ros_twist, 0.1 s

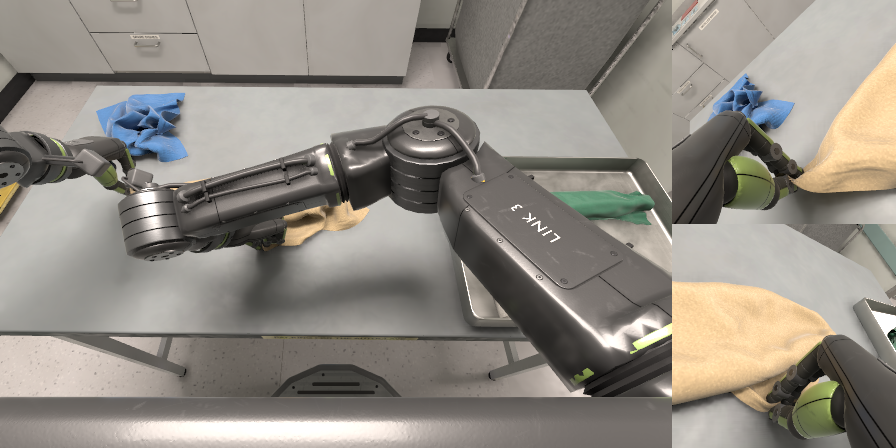R 363 129 840, 2 -2 -100, 74 -68 2, 0, tips 14 37 125, 23 47 125, 7 48 125, -10 43 56, -22 42 51. L 444 360 875, 0 -1 -100, -99 10 0, 0, tips 14 -41 125, 25 -46 124, 8 -50 125, -10 -43 56, -22 -41 51. Base. Head 0 58. Camera 91 4 1327, 53 0 -85, 0 -100 0

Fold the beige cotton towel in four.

right_twist: {linear: {x: -0.020, y: -0.008, z: 0.041}, angular: {x: 0.00, y: 0.00, z: 0.00}}
right_gripper: {position: 0.000}
right_thumb: {thumb_x: 0.000, thumb_y: 0.000, thumb_z: 0.000}
right_index: {index_x: 0.000, index_y: 0.000, index_z: 0.000}
right_middle: {middle_x: 0.000, middle_y: 0.000, middle_z: 0.000}
right_ring: {ring_x: 0.000, ring_y: 0.000, ring_z: 0.000}
right_little: {little_x: 0.000, little_y: 0.000, little_z: 0.000}
left_twist: {linear: {x: 0.000, y: 0.000, z: 0.000}, angular: {x: 0.00, y: 0.00, z: 0.00}}
left_gripper: {position: 0.000}
left_thumb: {thumb_x: 0.000, thumb_y: 0.000, thumb_z: 0.000}
left_index: {index_x: 0.000, index_y: 0.000, index_z: 0.000}
left_middle: {middle_x: 0.000, middle_y: 0.000, middle_z: 0.000}
left_ring: {ring_x: 0.000, ring_y: 0.000, ring_z: 0.000}
left_little: {little_x: 0.000, little_y: 0.000, little_z: 0.000}
cmd_vel: {linear: {x: 0.000, y: 0.000}, angular: {z: 0.00}}
head: {pan: 0.00, tilt: 0.00}
